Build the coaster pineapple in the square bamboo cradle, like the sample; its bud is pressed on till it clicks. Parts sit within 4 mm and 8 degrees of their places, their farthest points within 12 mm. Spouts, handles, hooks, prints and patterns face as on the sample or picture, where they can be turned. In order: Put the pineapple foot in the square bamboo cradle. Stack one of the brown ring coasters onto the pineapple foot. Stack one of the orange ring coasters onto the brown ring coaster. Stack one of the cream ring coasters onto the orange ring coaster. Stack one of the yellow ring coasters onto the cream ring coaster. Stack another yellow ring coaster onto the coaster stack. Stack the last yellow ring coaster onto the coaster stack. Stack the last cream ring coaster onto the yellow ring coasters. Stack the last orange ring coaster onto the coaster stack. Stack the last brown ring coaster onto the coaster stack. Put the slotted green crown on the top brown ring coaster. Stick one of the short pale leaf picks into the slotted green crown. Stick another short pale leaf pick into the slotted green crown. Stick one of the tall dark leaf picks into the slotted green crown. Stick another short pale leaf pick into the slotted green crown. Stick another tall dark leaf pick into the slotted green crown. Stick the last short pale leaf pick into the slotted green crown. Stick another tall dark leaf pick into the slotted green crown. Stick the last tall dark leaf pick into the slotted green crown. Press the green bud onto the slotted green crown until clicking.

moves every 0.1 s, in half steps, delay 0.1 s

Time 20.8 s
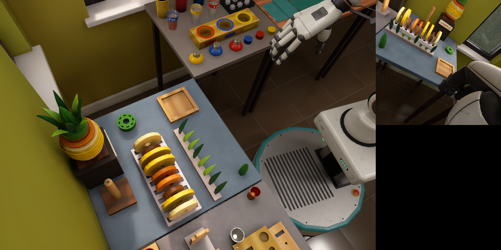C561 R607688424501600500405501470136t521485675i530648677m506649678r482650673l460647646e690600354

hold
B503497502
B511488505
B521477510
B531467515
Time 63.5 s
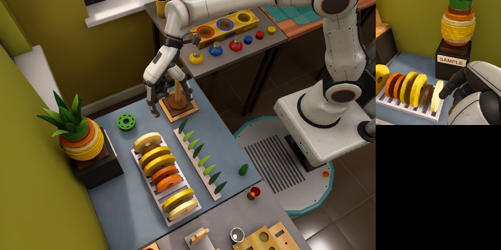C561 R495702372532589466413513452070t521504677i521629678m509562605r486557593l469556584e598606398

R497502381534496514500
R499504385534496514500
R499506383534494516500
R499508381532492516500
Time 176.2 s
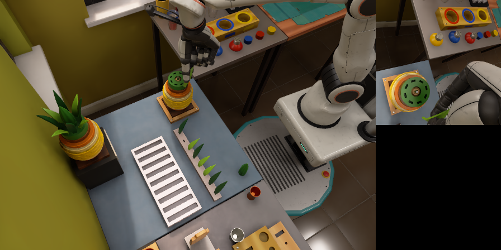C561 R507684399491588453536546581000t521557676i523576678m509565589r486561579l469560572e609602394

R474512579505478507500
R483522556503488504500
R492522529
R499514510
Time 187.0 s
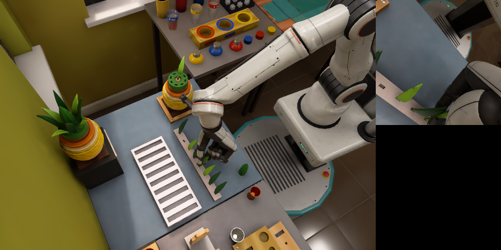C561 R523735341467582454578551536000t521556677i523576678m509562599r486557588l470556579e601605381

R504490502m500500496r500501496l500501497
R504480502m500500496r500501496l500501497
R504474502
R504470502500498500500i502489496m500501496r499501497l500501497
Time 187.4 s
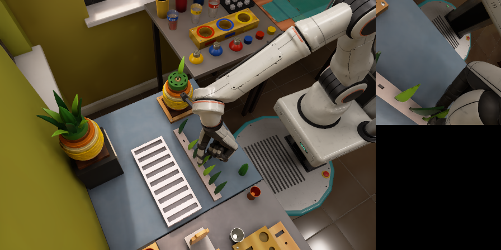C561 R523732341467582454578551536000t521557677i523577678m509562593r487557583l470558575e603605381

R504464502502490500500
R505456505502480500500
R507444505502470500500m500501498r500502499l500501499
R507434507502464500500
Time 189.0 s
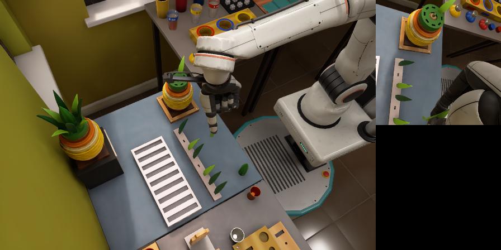C561 R526685351514586450511549587000t521557677i523577678m509564589r485561580l469560572e616600386

R471482553501464504500
R464488558501462504500
R459496565501462504500
R455502571501462504500
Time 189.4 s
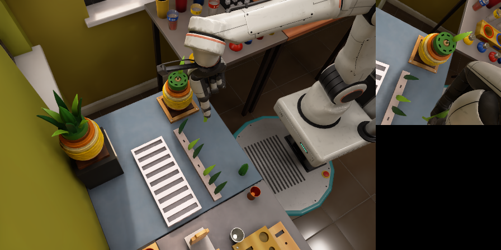C561 R520682363525586456485548586000t521557677i523577678m509564589r485561580l469560572e614600387

R452506575501464504500
R450508578501464506500
R447512580499464506500
R450512578499464506500
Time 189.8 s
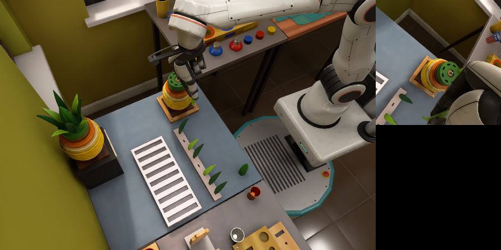C561 R510684380535587465461548579000t521557677i523577678m509564589r485561580l469560572e608602389

R453510571499464506500
R455510567499462508500
R462508560499464508500
R467506554499464506500
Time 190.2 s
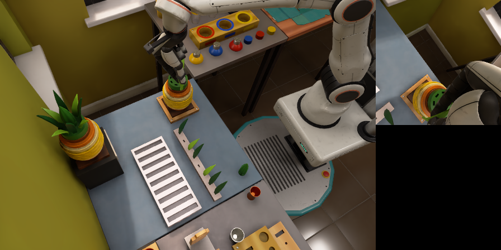C561 R500686396542587475439548563000t521557677i523577678m509564589r485561580l469560572e600605393

R470506545499464506500
R473506539497464506500
R478504531497464506500
R483504524497462506500
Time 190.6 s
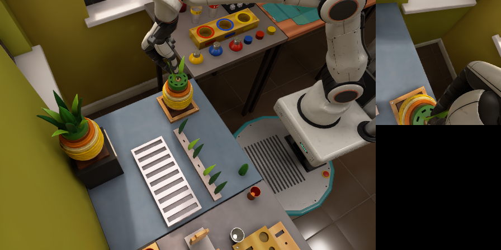C561 R493688406546588486423547543000t521557677i523577678m509564589r485561580l469560572e595608396

R490502513498466504500
R495498505498472504500
R500498502498478504500
R502498502500486502500
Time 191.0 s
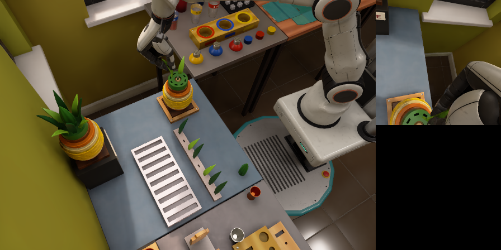C561 R491688409546589496414546520000t521557677i523577678m509564589r485561580l469560572e593609398

R502498500500494502500
R502498498
hold
hold
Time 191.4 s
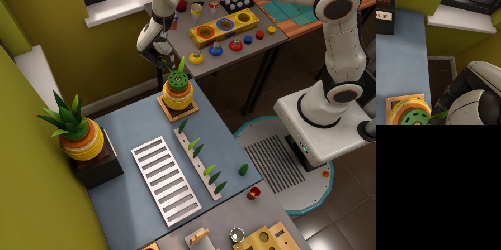C561 R491689409546589497413545518000t521557677i523577678m509564589r485561580l469560572e594609398

hold
R499502504496502499500
R497504506492504499500
R497506508492504499500
R498504504494504499500
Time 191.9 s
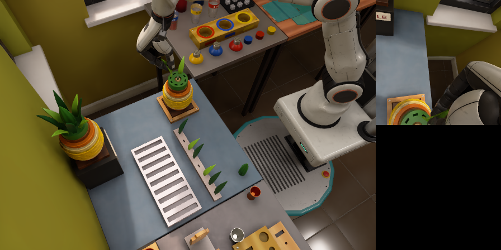C561 R490689410546589494413546518000t521557677i523577678m509564589r485561580l469560572e593609399

R500504502t502513496i501490497
R502504502
R504504502
R504504502
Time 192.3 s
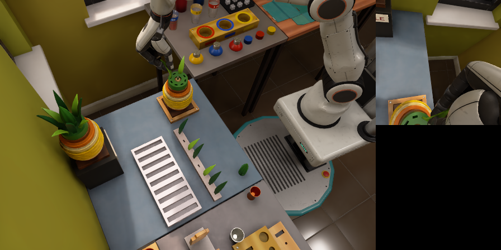C561 R490691411546588491414547518000t521558677i523577678m509564589r485561580l469560572e592610400

R502504502
R502504500502500500500
R502504498504500499500
R502502496506500499500
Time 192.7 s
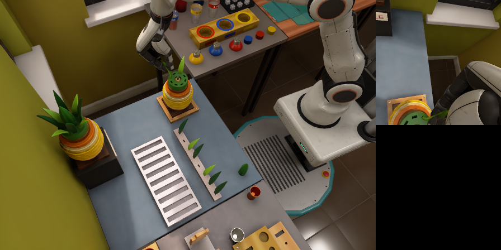C561 R490692411547588491414547518000t521558677i523577678m509564589r485561580l469560572e591610400

hold
hold
hold
hold
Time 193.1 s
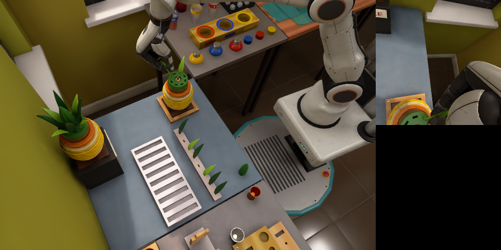C561 R490693411547588494414547520000t521558677i523577678m509564589r485561580l469560572e591610399

R501502496510500497500
R499506492521500495500i502488496
R498508488525500495500
R499508490523500495500
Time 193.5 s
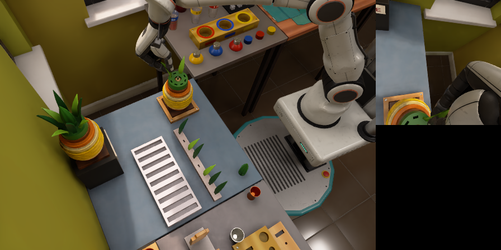C561 R490693410549587500415547523000t521558677i523577678m509564589r485561580l469560572e590611398

R501508494
R502510498504500499500
hold
hold
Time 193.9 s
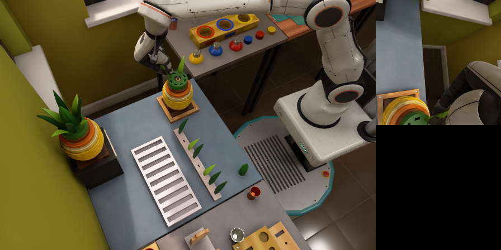C561 R489695409551586509416547529000t521557677i523577678m509564589r485561580l469560572e588612395

hold
R504500501t501506498i501495498
R504498501t500501500i500500501
Rt500499500i500501500
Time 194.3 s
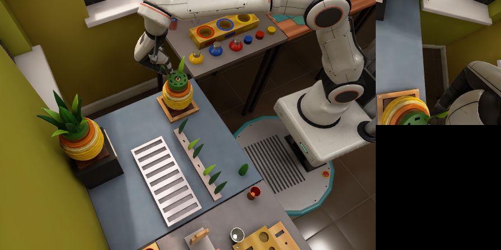C561 R489695409551586509416547529000t521557677i523577678m509564589r485561580l469560572e588612395

Rt500499500i500501500
Rt500498500i500502499
R502496500t500497500i499503500
R496490501t501491499i499508499m500498506r500497504l501497503
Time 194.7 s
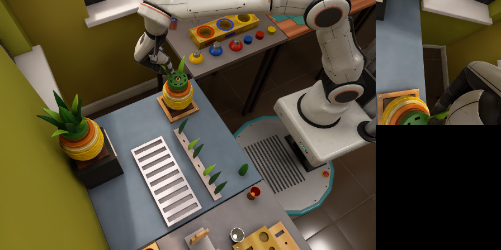C561 R489695409551586509416547528000t521554677i523579678m509564589r485561580l469560572e588612395

R487482504t500487500i498513500m500499506r501496505l500498504
R481478506t500484500i499516500m500499511r500498508l501497508
R477474507i499511500m499500506r500499505l500499505
R473468509m499501505r500500503l501500503
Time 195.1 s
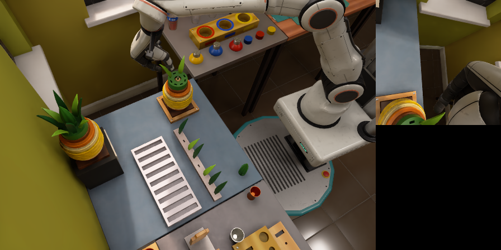C561 R486691410551586509416547528018t521539677i522594678m509562599r486557587l469556579e586614395

R469464506500504502500m500500503r500500503l501500502
R473474490500514502500m500500503r500500503l501500502
R483486476500526502500m500500503r500500503l500500502
R492496465500534502500m500500503r500500503l500500503
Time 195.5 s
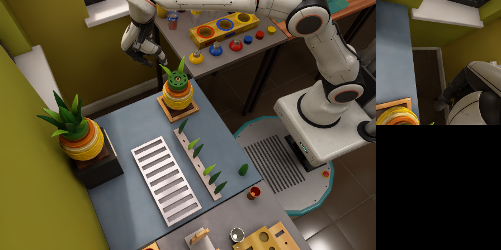C561 R479686410551586505418546535023t521536677i521598678m509562603r486557591l470556582e579619396

R501502462502536502500
R507506459502536502500
R509506459502536502500r500500501
R513506461502538502500
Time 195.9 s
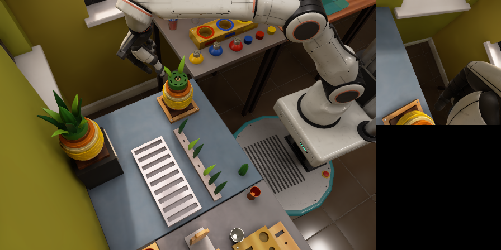C561 R479687400548587492430544556023t521535677i521598678m509562605r486557593l469556584e578620393

R517508464502536502500
R521508464502536502500
R522506467502536502500
R526508467502536502500
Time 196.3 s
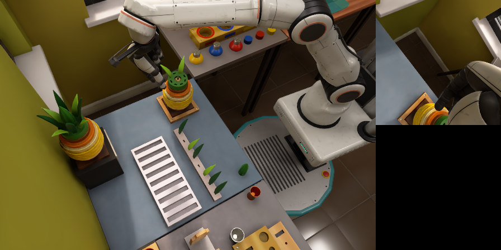C561 R482689392542589480447541574023t521535677i521598678m509562605r486557594l469556585e579619390

R531510466502538502500
R532510468502538500500
R534510468502536500500
R536510470502536500500
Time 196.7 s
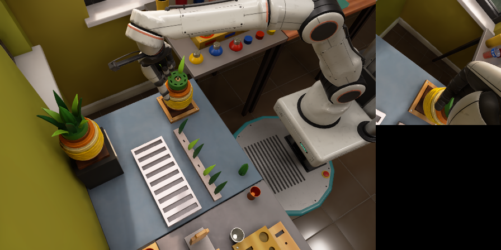C561 R487691384533590471470539587023t521535677i521598678m509562605r486557594l469556585e583616387

R538512471502536500500
R538514471504536501500
R538514473504536501500
R538514473502538498500
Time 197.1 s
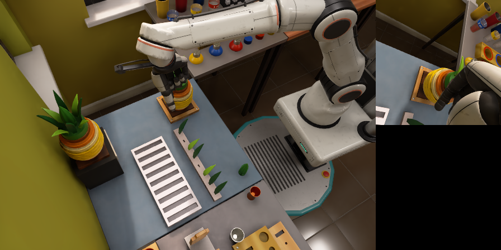C561 R495694377522591465495537593023t521535677i521598678m509562605r486557594l469556585e588612385

R536516472502536498500
R538518473502536498500
R538518473502536498500
R538518475502538498500
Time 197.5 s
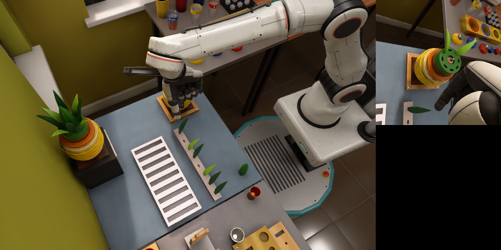C561 R502698371511592462521535591023t521535677i521598678m509562605r486557594l469556585e592610384

R538518475502538498500
R538520475502536498500
R538520475504536499500
R538520475502536498500
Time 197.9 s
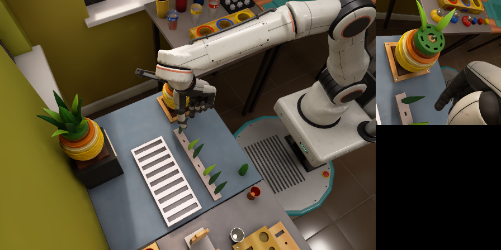C561 R510704364499593464549532581023t521535677i521598678m509562605r486557594l469556585e596608383

R538520473502536498500
R537520477502536498500
R538520475502538498500
R538520475501536496500
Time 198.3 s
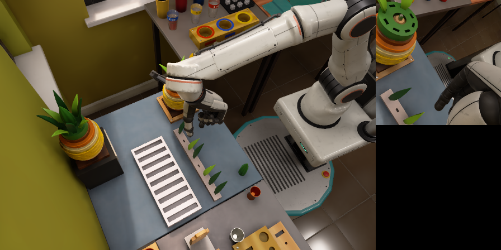C561 R517709358489594467570531564023t521535677i521598678m509562605r486557594l469556585e599606382

R536522474501536496500
R533520478502534498500
R531516480502530498500
R522510485500522498500
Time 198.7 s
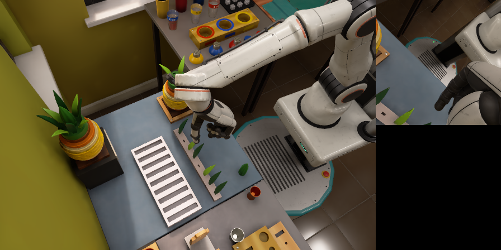C561 R523713354483595473583529547023t521535677i521598678m509562605r486557594l469556585e601606381

R515506492498514498500
R508502497
hold
hold
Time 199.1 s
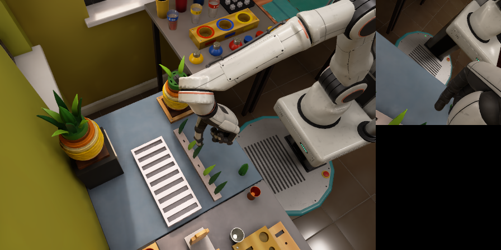C561 R526714352481595474588528539023t521535677i521598678m509562605r486557594l469556585e602605381

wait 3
R500498502
hold
hold
R502500502
hold
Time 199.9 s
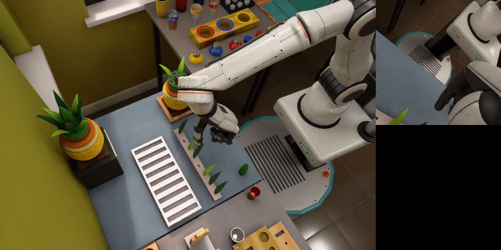C561 R525714352481595474587528540023t521535677i521598678m509562605r486557594l469556585e602605381

R500504502
R494510499
R490520499t500505500i500496500
R486526498
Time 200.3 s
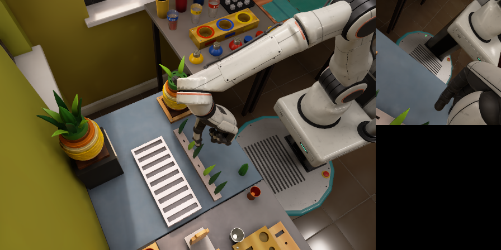C561 R524717352482595474587528540022t521537677i521597678m509562605r486557594l469556585e599606380

R484528496t500505500i500495500
R485526494500498500500t500505500i500495500
R489526495t500504500i500495500
R489524495t500504500i500495500
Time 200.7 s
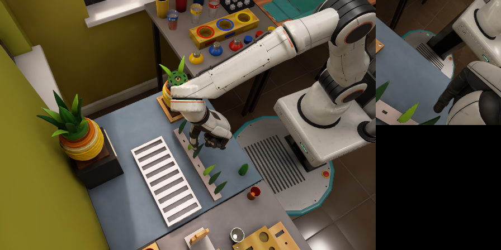C561 R521723350482595474587527540013t521543677i522592678m509562605r486557594l469556585e595609379

R491522495t500504500i500495500
R491518495t500504500i500495500
R494512497t500505500i501495500
Rt500505500i501495500
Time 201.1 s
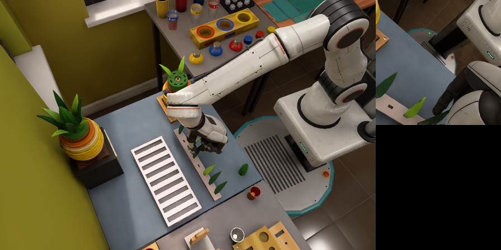C561 R518728349482595474587527540005t522548677i522585678m509562605r486557594l469556585e591611377

R502500502t500505500i501495500
Rt500505500i500495500
Rt500505500i500495500
Rt500505500i501495500
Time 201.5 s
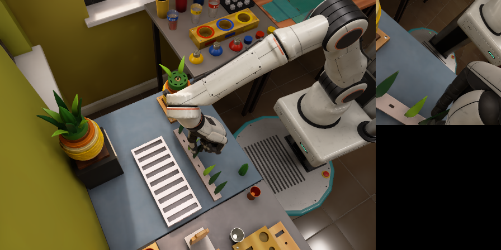C561 R518728349482595474587528540000t522554677i523578679m509562605r486557594l469556585e591612377

Rt500501499i500498499
Rt500506498i501494498m500500498r500500498l501500499
Rt501510496i502490496m500499495r500500496l501500496
Rt501512496i502489496r500500496
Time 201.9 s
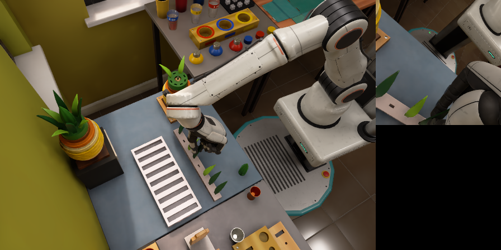C561 R518728349482595474587528540000t522555677i523577678m509562604r486557593l470556584e591612377

Rt501512496m500500495r500500496l501501496
Rt501512496i502489496m500500495r500500496l501501496
Rm500500496r500500496
Rm500500496r500501496l500501497
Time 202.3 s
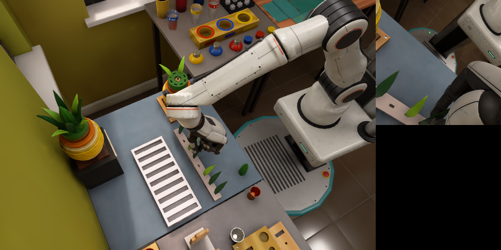C561 R518728349482595474587528540000t522556676i524576678m509562597r486557587l470557578e591612377

Ri501489496m500500496r500501496l500501497
R504492502m500500496r499501496l500501497
R504484502m500501496r499501497l500501497
R502476502
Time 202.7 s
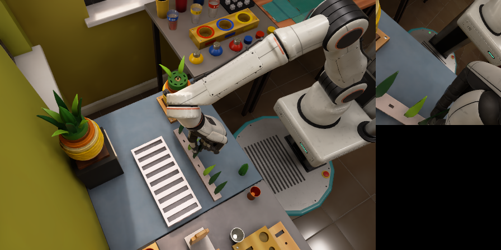C561 R518727349482595474587528540000t522556676i523576678m509562592r486558582l470558574e591612377

R500472502m500502498r500502498l500501498
R494466503502494500500
R483458506504484501500
R470446510504474501500m500500499r499502499
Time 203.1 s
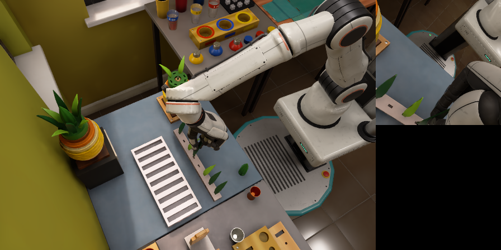C561 R517719350483595474585528546000t522556676i523576678m509564590r486560580l469560572e593611378

R463436517504466501500
R461430523506462503500
R464432528506462503500
R467436534506462503500
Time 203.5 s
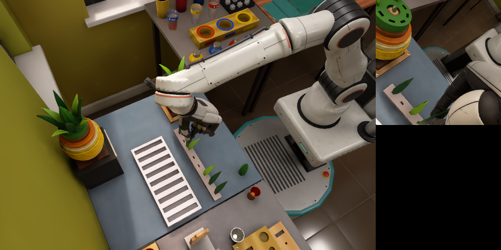C561 R509705354490596473569526567000t522556676i523576678m509564589r485561579l469560572e592611378

R469440540505462505500
R472444547505462505500
R475448551505462505500
R480454558505462505500
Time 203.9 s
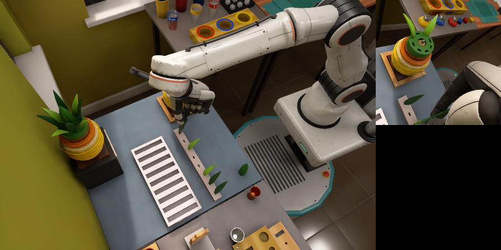C561 R503694363495596473550526583000t522556676i523576678m509564589r485561579l469560572e593610379

R484458564505462505500
R487462571505462505500
R488466575503464506500
R492470580503464506500
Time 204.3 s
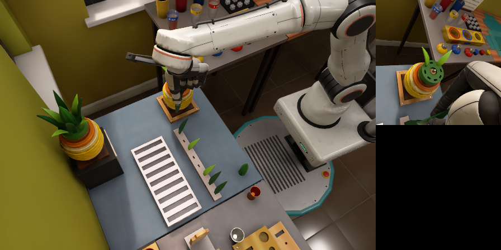C561 R500686377500597475523524594000t522556676i523576678m509564589r485561579l469560572e597607383

R495472586503462506500
R497476584503462506500
R497478584503464506500
R496482578503464508500
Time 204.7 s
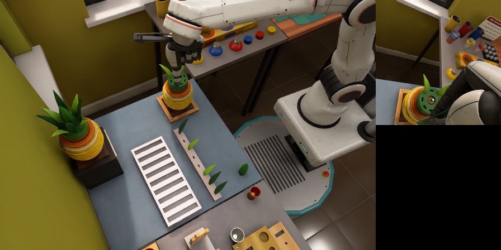C561 R499680395503597476494524597000t522556676i523576678m509564589r485561579l469560572e605603389

R497488574503462508500
R497494568501464508500
R499504556501468506500
R499512538501474506500
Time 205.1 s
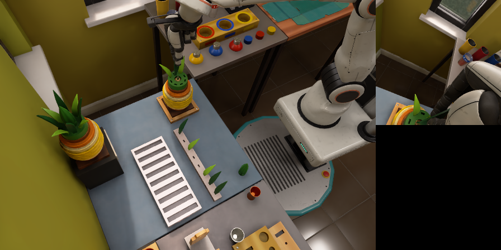C561 R498679412506597478464523591000t522556676i523576678m509564589r485561579l469560572e614600394

R502518518501482504500
R501514506499492504500
hold
R502500498500500502500
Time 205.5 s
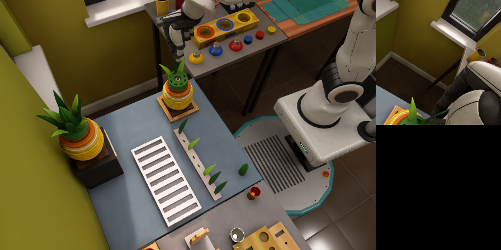C561 R498682414506597478456522587000t522556676i523576678m509564589r485561579l469560572e615600395

hold
hold
hold
R501502508498498502500
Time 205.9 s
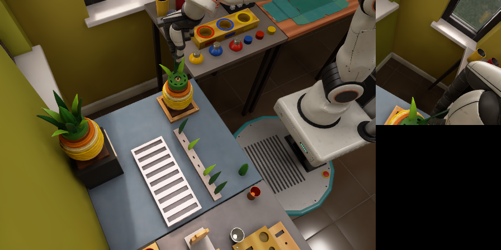C561 R498682414506597479456522587000t522556676i523576678m509564589r485561579l469560572e616599395

R500506514496498503500
R500508514495498505500
R501506510496498503500
R501504506498498502500
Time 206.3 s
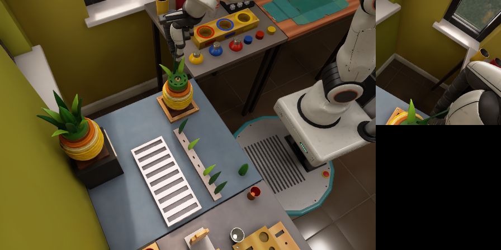C561 R498683416504597476454523586000t522556676i523576678m509564589r485561579l469560572e617599395

R501506504
R502506502
R502504502t503512496
R502504502
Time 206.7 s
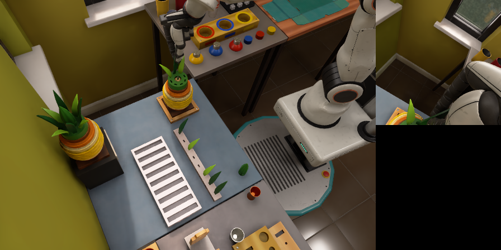C561 R498685417504597475453524585000t522556676i523576678m509564589r485561579l469560572e617599396

R502504500
R500504498502500498500
R498504498503500494500
R498502498502500496500
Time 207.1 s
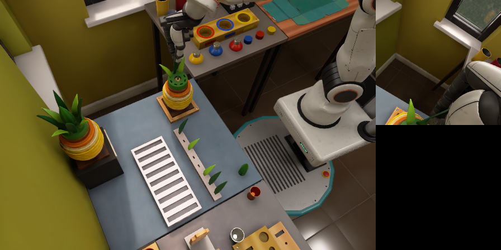C561 R497686417505597476453523585000t522556676i523576678m509564589r485561579l469560572e616599396

hold
hold
hold
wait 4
R502498498
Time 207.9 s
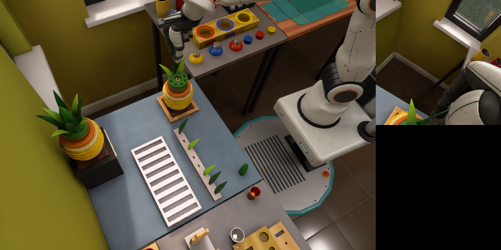C561 R497686417506597477454523586000t522556676i523576678m509564589r485561579l469560572e615600396

hold
hold
hold
R495502495505500491500
R487504490510500481500
